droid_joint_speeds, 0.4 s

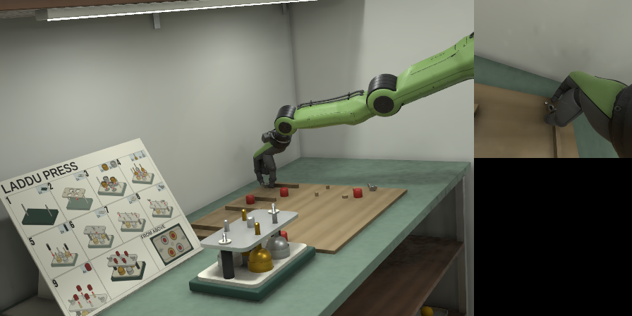R joints 52 41 23 -53 43, 551 -669 26, 1 0 -100, 32 -95 0, 17, tips 15 24 125, 15 70 126, 6 43 74, -10 40 66. Torso joints 729. Base. Camera 1137 1185 521, -26 -94 -21, -96 28 -10

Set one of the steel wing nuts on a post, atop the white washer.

[0.02, 0.00, -0.04, 0.02, -0.02, 0.91, 0.000, 0.015, 0.000, 0.001, -0.015, 0.000, 0.000, 0.000, 0.000, 0.000, 0.000, 0.000, 0.000, 0.000, 0.000, 0.000]
